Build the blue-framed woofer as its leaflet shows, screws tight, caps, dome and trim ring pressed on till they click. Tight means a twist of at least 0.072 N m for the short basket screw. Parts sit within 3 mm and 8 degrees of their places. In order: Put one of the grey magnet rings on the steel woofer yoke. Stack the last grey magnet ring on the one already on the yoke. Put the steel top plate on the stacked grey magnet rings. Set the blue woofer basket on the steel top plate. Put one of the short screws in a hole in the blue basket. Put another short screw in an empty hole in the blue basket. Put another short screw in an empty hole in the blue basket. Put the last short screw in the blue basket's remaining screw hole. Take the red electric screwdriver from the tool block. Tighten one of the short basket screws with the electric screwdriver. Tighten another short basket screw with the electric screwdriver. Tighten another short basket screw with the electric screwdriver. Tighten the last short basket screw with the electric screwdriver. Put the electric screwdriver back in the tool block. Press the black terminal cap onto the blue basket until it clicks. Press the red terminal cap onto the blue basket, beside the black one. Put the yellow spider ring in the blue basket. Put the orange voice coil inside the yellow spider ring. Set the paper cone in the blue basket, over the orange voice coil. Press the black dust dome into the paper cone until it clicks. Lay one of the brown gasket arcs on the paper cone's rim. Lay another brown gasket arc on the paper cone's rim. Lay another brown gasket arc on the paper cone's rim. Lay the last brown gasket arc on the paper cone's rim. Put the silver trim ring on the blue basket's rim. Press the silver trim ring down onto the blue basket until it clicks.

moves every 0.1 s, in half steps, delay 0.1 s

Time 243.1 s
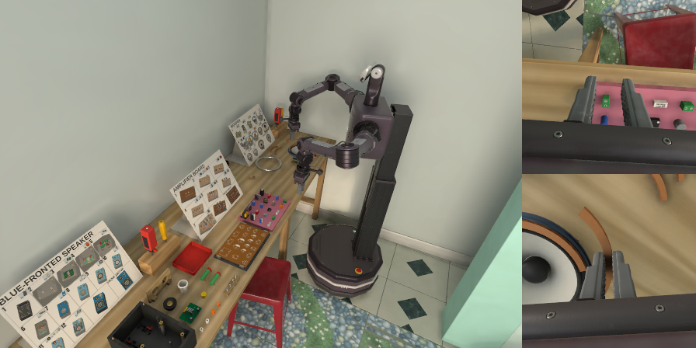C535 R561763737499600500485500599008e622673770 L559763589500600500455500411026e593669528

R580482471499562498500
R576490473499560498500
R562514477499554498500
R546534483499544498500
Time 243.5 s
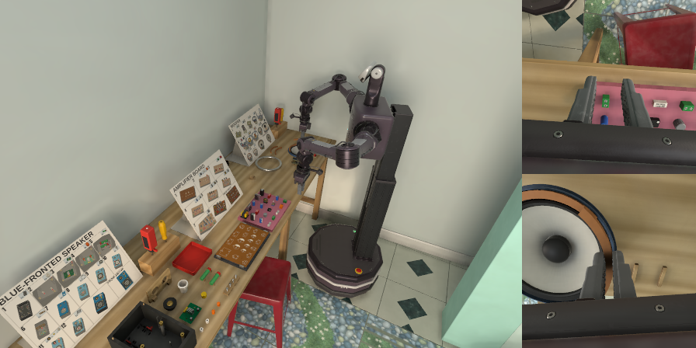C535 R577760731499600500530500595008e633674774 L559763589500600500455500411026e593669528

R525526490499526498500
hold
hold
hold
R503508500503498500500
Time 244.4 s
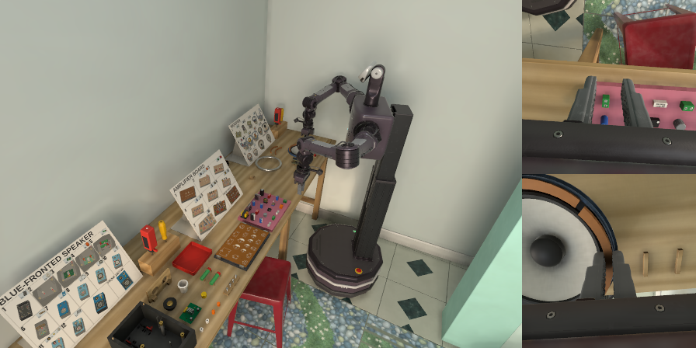C535 R582768730501600501544499590008e634677775 L559763589500600500455500411026e593669529

hold
hold
R502500499500500500510
hold
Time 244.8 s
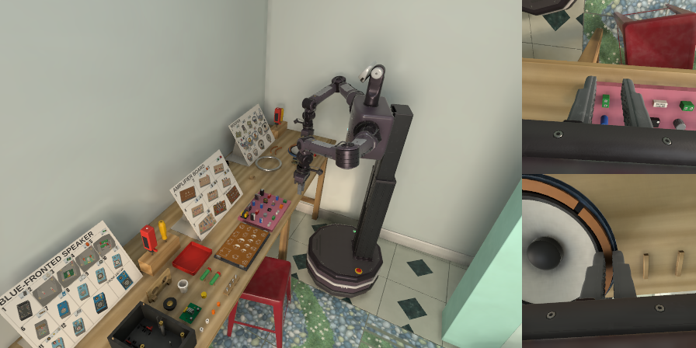C535 R582769730501600501544499590008e634677775 L559763589500600500455500411026e593669529

hold
hold
R503498500
hold
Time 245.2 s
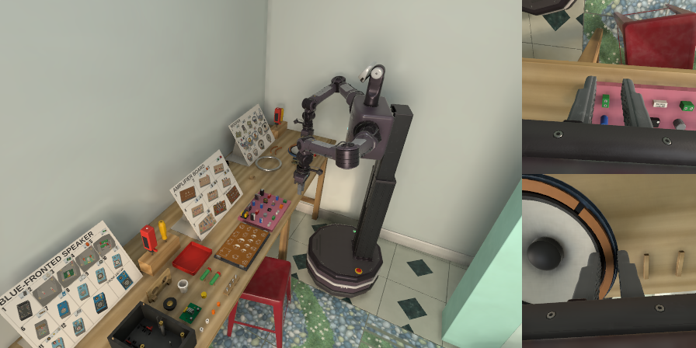C535 R582770730501600501544499590018e634677774 L559763589500600500455500411026e593669529

R503492500
R502482499
R490470503500514500500
R469462513500538500500e482480494
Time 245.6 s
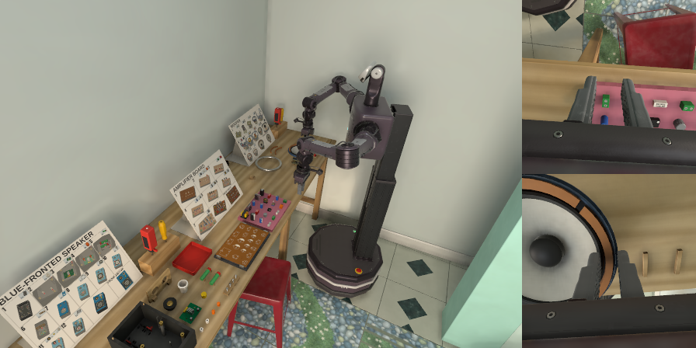C535 R582767730501600501545499589018e634677775 L559763589500600500455500411026e593669529

R450470521500554500500
R435488525500560500500e457480486
R429502527500560500500e452480483
R428508529501562502500e451488481
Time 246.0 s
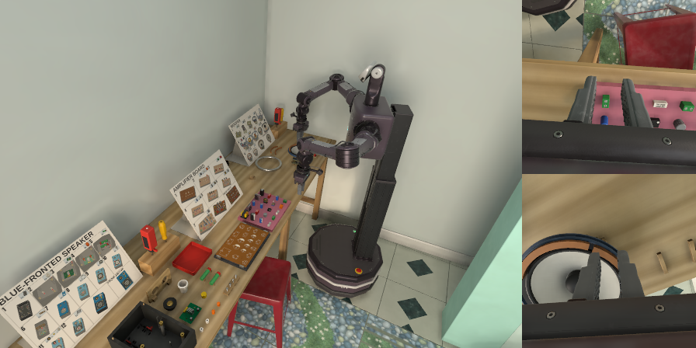C535 R569762735501600500577499564018e629673773 L559763589500600500455500411026e593668529

R430512529500562503500e448500478
R430514529500562503500e447506476
R430516529501560502500e444508473
R431518526501560502500e445510471
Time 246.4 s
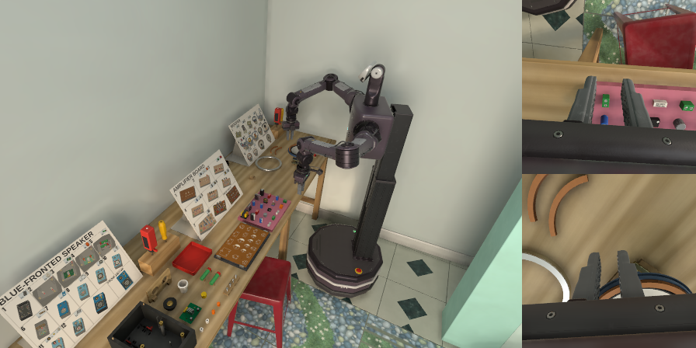C535 R553766741501600500598499521018e619672769 L559763589500600500455500411026e593668528

R431522526500562503500
R434526526500562503500
R444536523501556502500
R462552516501546502500
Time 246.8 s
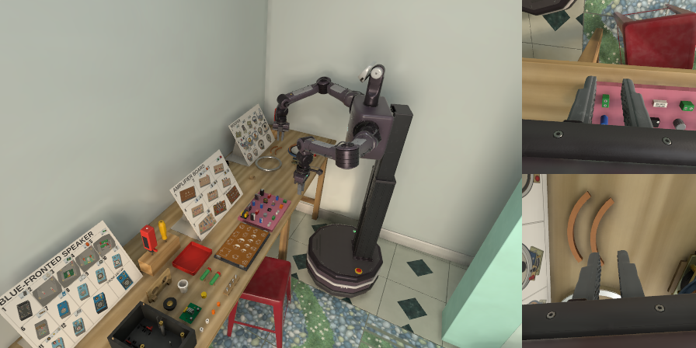C535 R538771747500600500597500474018e607675762 L559763589500600500455500411026e593669528

R479546509500532500500
R493522504
R502502499500502503500
hold
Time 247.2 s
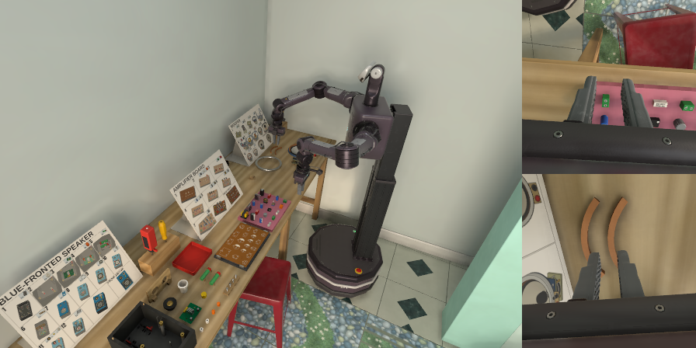C535 R533779749500600500590500456018e601681757 L559763589500600500455500411026e593669528

hold
R503530500500498500508
R504560499
R506560498
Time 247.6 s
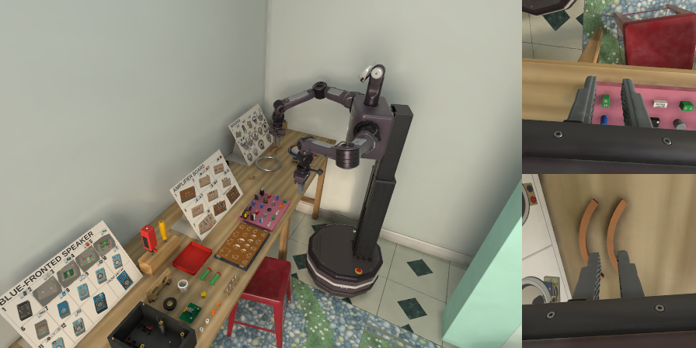C535 R534784749500600500590500457018e601682758 L559763589500600500455500411026e593669528

R503542500501500502500
R504522499
hold
hold
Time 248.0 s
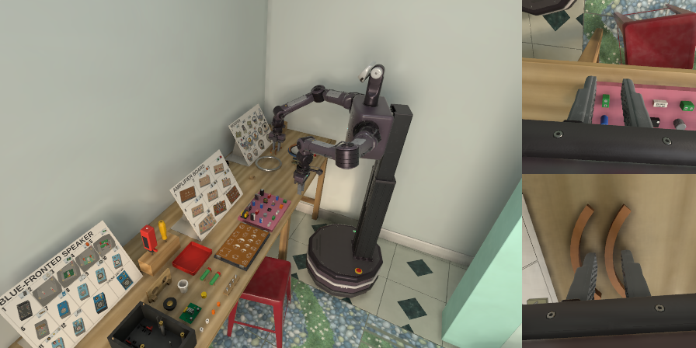C535 R534792749500600500590500457026e600687756 L559763589500600500455500411026e593669528

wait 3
R502498499500500500474
hold
hold
R503498500
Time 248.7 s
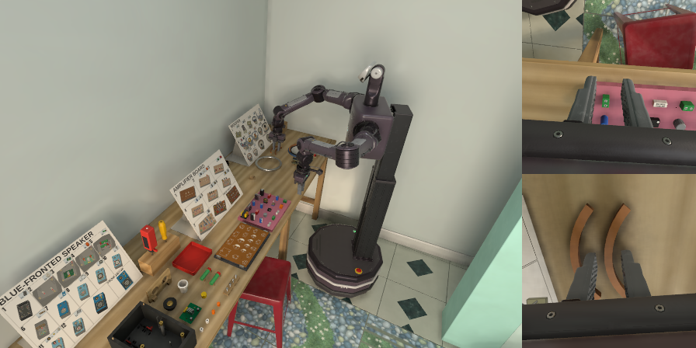C535 R534792748500600500590500456026e600687756 L559763589500600500455500411026e593669528

hold
hold
hold
hold
R503494500
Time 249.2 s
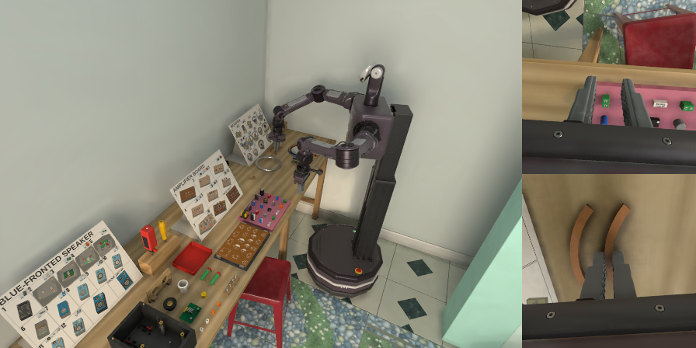C535 R534792749500600500590500456008e600687756 L559763589500600500455500411026e593669528

R503488500
R503466500500490500500e497478500
R503438500500472500500e501458504
R506416492500456500500
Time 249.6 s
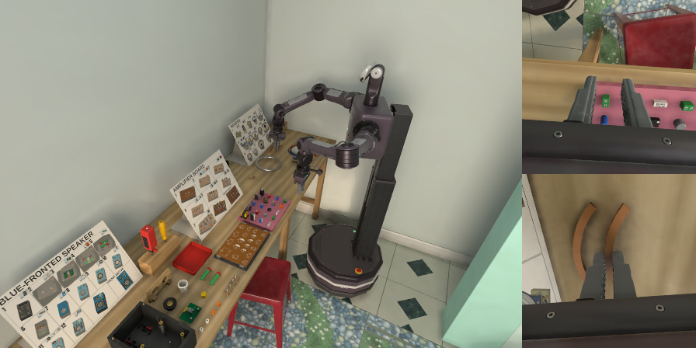C535 R534786749500600500593501462008e600685757 L559763589500600500455500411026e593669528

R513408481500450500500
R522410467500448500500
R532424448500446500500
R539442431502446499500
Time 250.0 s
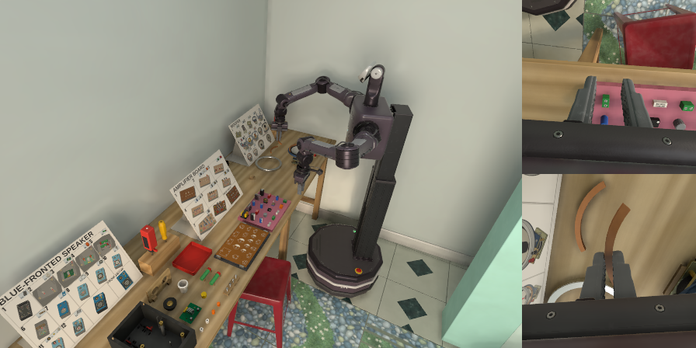C535 R537767743499600500600501500008e605674760 L559763589500600500455500411026e593669528

R544462422500446497500
R548476416499446498500
R550486412500446500500e494486492
R552490413500448500500e487486487
